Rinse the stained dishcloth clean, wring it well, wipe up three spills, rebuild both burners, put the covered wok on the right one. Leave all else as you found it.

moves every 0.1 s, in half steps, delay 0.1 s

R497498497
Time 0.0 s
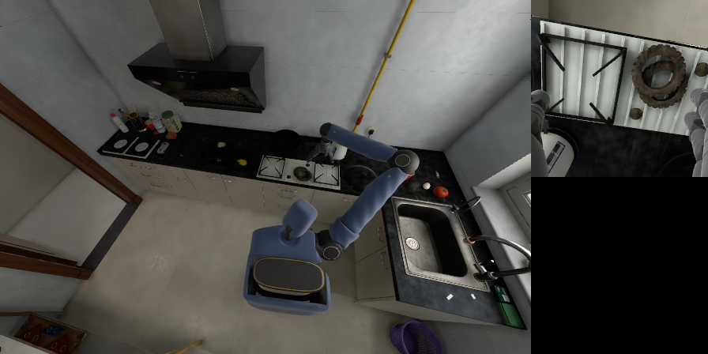C553 R594771482500600500401500512152t500408677i515590678m485590678e653671389

R497494497
R497486497e502492504
R497474497e502480504
R497462497e502468504
R499454499e500462503
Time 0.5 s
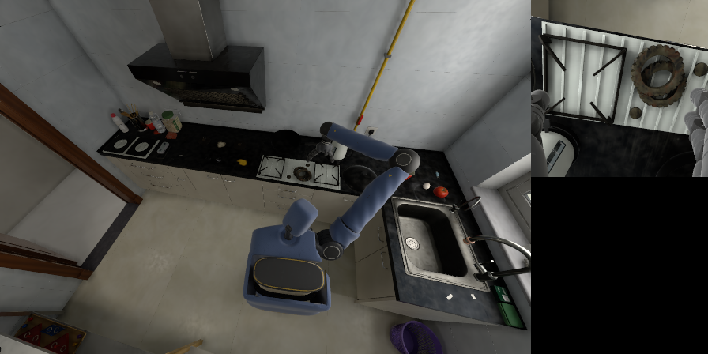C553 R594768482499600499401499512152t500408677i515590678m485590678e653668389

R497444500e499458501
R496446499e499460501
R497456497e503464503
R499460499e503464503
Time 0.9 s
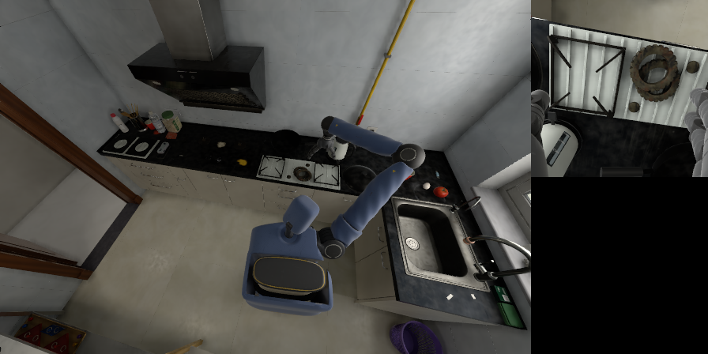C553 R594758482499600499401499512152t500408677i515590678m485590678e652659388

R499456499e502462504
R497452497e502460504
R497452497e503460503
R497454497e502460504
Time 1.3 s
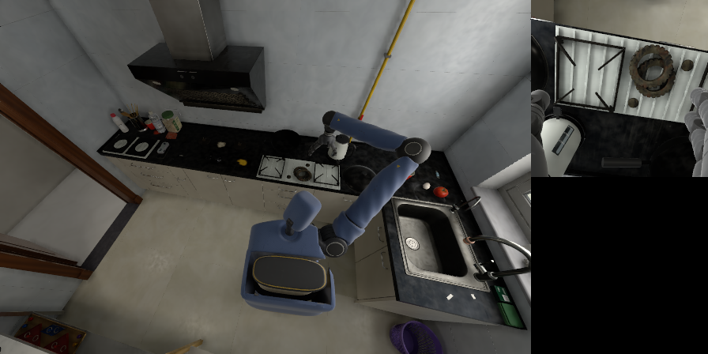C553 R594749482499600499401499512152t500408677i515590678m485590678e653650388

R496454499e502460504
R496454499e502460504
R499454499e503462503
R499456499e503462503
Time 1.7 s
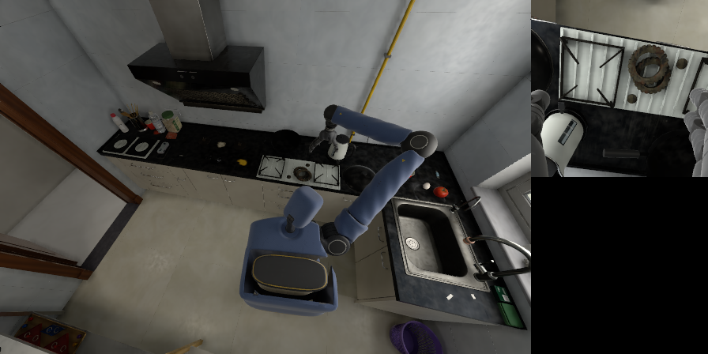C553 R594740482499600500401499512152t500408677i515590678m485590678e652641388

R497458497e503462503
R497458497e502462504
R497456497e502462504
R497454497e502462504
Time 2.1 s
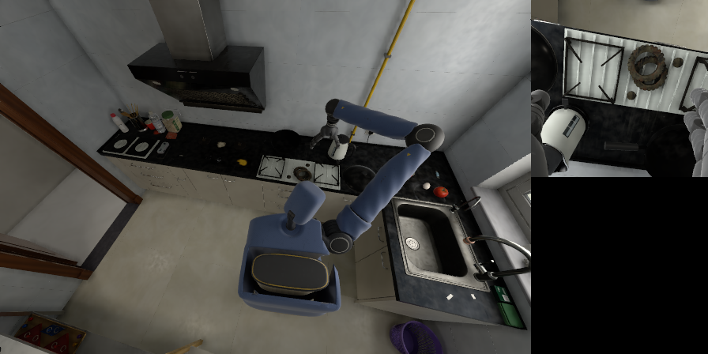C553 R594731482499600500401499512152t500408677i515590678m485590678e652632388

R497456497e504464504
R497464497e506466506
R497476497e504476507
Re503490506
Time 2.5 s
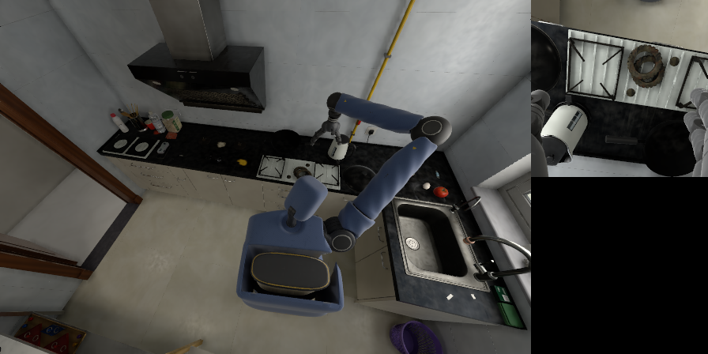C553 R594722482499600500401499512152t500408677i515590678m485590678e653623389

hold
hold
hold
hold
R484514488503496500500t500507500i500493500m500493500
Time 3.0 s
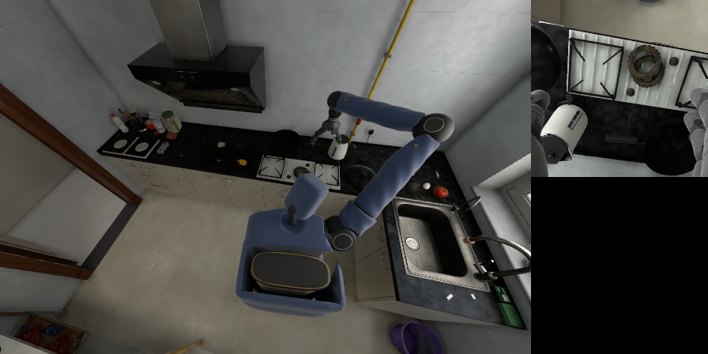C553 R594722482499600499401499512152t500408677i515590678m485590678e653622389

R470534474506492500500t500512500i500488500m500488500
R457552461506488500500t500511500i500489500m500489500
R448562453508486500500t500509499i500490499m500490499
R442568450508484500500t500507499i500489499m500489499e521526507
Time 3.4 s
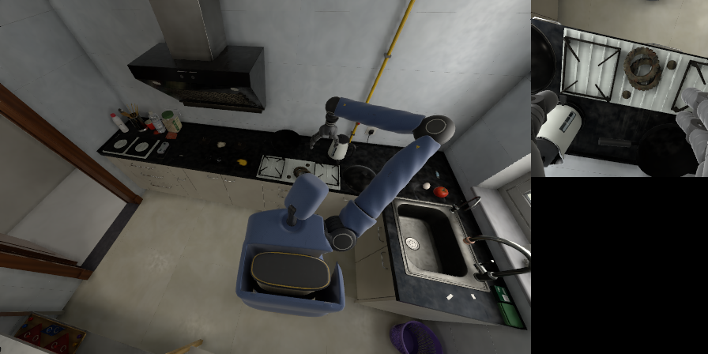C553 R589728478500600502400500507137t500419677i515579679m485579679e656624389

R444570449508484500500t500506500i500489500m500489500e516524510
R442570450507484501500t500506500i500488500m500488500e514526517
R444570449509482503500t500507500i500488500m500488500e513528521
R445570450509482503500t500508500i500488500m500488500e508526524
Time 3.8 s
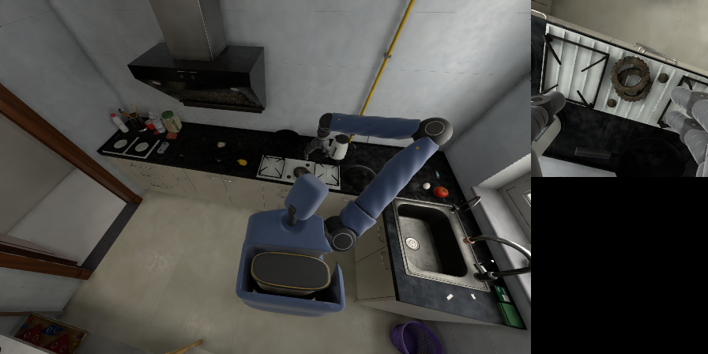C553 R577744468500600508400500495116t500427677i515566678m485566678e658629392

R447566452507484501500t500508500i500488500m500488500e502524527
R455554460507488501500t500509500i500488500m500488500e498522526
R467538471504492501500t500509500i500495500m500495500e500518520
R481518482501494501500t500509500i500495500m500495500
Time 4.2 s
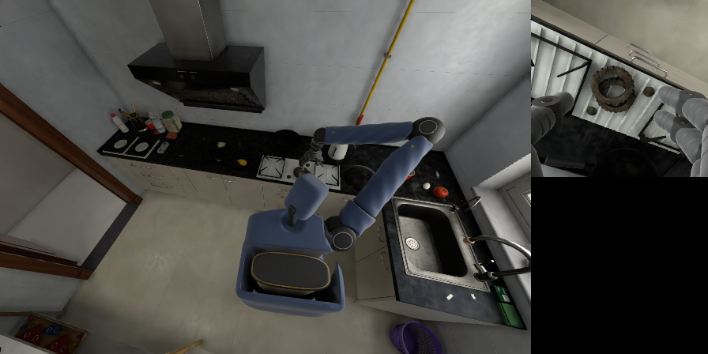C553 R567758459498599514401501484091t500437677i515551678m485551678e657632398

Rt500510500i500497500m500497500
Rt500510500
R499498499t500502500i500496500m500496500
Rt500508499i500490499m500490499
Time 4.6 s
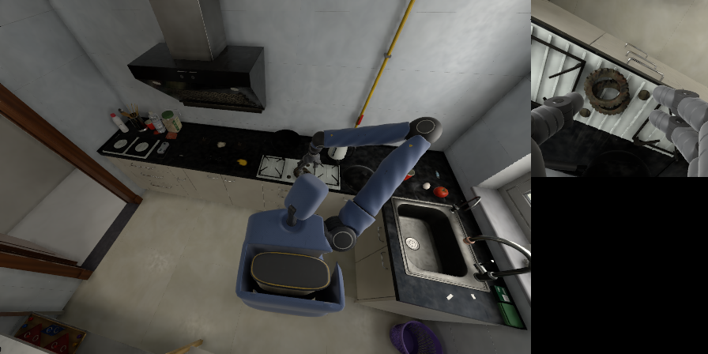C553 R565761456498599515402500482075t500449677i515546678m485546678e657633399

Rt500503500i500498500m500498500
R494496497t500502500i500503500m500503500
hold
Ri500503500m500503500
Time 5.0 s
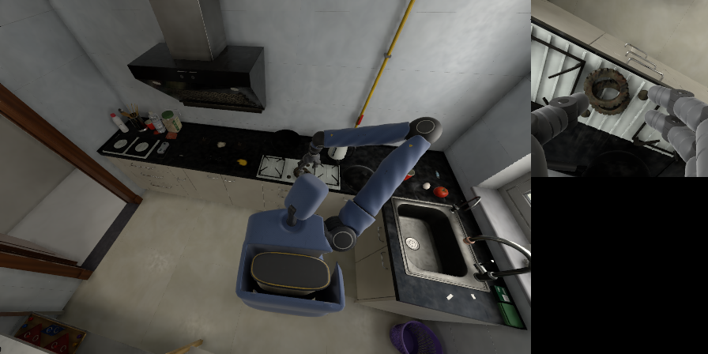C553 R564761457497599515402500482066t500454676i515542678m485542678e657633399

hold
hold
B500501500
R497496497 B500505499
B500511498
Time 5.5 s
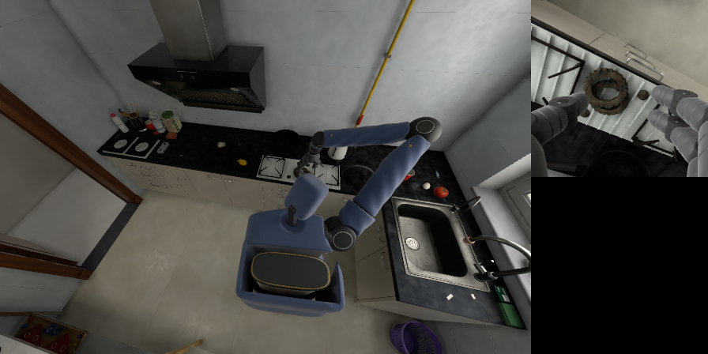C553 R564761456497599515402500482070t500453677i515545678m485545678e656633399

B500517497
B500523497
B500529496
B500535495
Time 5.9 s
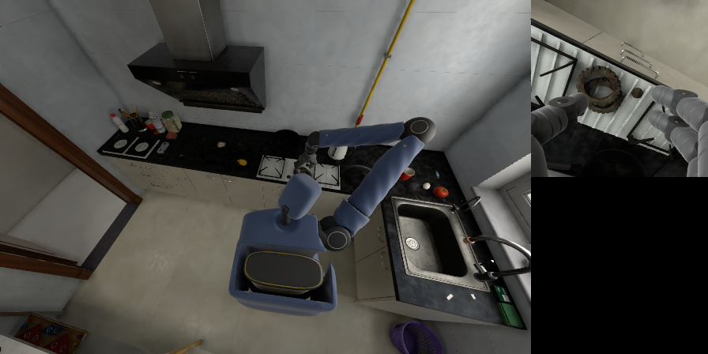C553 R557760457497599515402500482070t500453677i515545678m485545678e650633399

B500540494
B500545493
B500549493
B500553492
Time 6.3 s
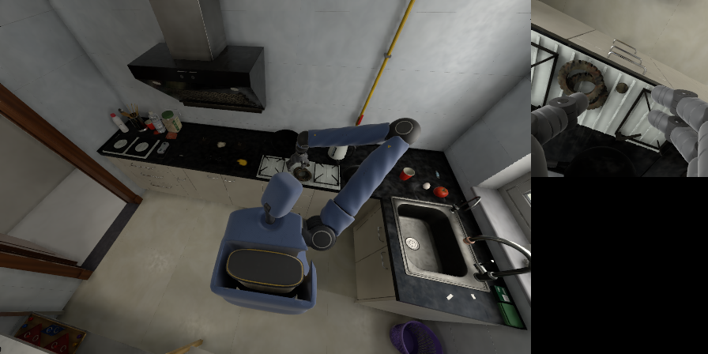C553 R542760458498599515401500484070t500453677i515545678m485545678e635633399

B500558492
B500562491
B500566490
B501569490
